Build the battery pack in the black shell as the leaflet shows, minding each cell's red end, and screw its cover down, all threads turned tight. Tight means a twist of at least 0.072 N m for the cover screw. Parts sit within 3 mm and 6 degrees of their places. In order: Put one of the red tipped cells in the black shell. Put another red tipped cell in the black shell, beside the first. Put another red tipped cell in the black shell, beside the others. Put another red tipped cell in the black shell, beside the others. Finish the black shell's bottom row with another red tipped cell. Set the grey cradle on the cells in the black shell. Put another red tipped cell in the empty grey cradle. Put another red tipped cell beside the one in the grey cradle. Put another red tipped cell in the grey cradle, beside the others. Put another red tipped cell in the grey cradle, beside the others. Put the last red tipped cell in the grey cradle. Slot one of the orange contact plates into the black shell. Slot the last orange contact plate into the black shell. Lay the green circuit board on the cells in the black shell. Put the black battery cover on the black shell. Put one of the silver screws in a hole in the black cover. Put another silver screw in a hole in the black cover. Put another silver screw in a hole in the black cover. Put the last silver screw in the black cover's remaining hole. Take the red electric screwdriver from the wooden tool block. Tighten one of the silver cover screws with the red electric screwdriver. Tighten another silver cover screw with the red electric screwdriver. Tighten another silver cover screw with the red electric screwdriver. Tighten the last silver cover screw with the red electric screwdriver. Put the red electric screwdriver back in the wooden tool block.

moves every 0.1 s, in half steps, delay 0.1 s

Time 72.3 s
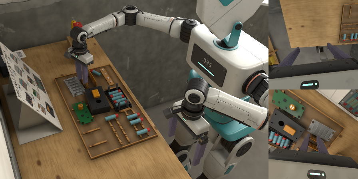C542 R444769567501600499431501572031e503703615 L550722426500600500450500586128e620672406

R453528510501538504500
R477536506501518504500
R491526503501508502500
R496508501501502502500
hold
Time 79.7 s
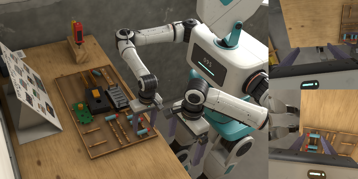C542 R521773492500600501410500457072e497705564 L550722426500600500450500586128e620671406

R500516500498500501500
R500530500
R498522501
R497508499500500500487
R500502500
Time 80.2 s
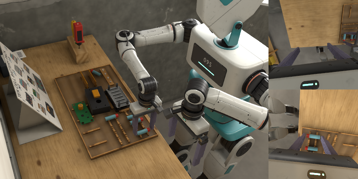C542 R521777492500600500410500457072e497707564 L550722426500600500450500586128e620671406

hold
hold
hold
hold
R500496500
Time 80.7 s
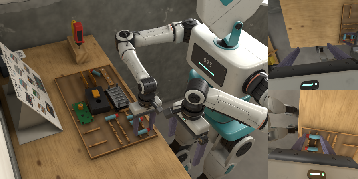C542 R521777492500600500410500457064e498707564 L550722426500600500450500586128e620671406

R497474503
R494452513
R476452540
R459464571
R447472590
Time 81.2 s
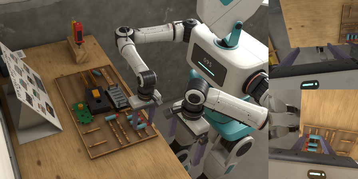C542 R519770495500600499410499456064e496703569 L550722426500600500450500586128e620671406

R440476601
R439478606
R441480603
R445484593
R453494578
